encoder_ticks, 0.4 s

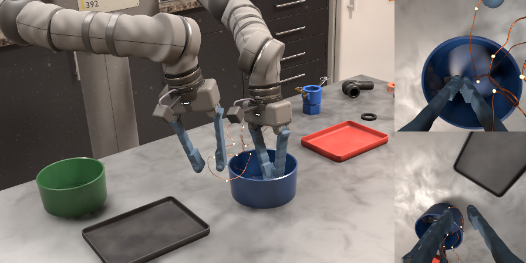R joints 83 16 -87 51 -117 93 -123, 707 -109 908, 7 19 -98, -78 -61 -17, 28. L joints 73 -4 -70 28 87 -89 -31, 734 26 834, 18 -5 -98, -98 -3 -18, 0. Camera 1473 -610 1380, -78 48 -41, 56 83 -7
2993,2235,1060,2623,721,3103,648,28,2880,2000,1257,2371,3033,1038,1694,0

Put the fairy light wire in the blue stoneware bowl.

2993,2235,1060,2622,721,3102,648,1,2880,2000,1257,2371,3033,1038,1694,0
